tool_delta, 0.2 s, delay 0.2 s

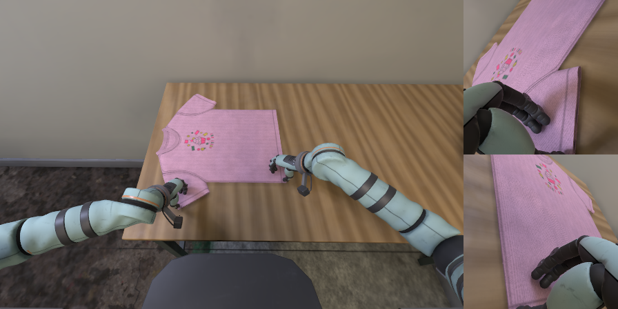R 156 600 326, 0 100 0, -69 0 72, 32, tips 13 17 104, 18 62 105, 3 62 105. L -156 600 243, 0 100 -1, -25 -1 -97, 32, tips 13 -17 104, 18 -61 106, 3 -62 105. Base. Head 0 52. Camera 615, 0 83 56, 100 0 0

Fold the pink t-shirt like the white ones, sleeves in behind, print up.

R500500502498499500499t500500500i500500500m500500500 L500500500503500500499t500500500i500500500m500500500 B500500500 E499500
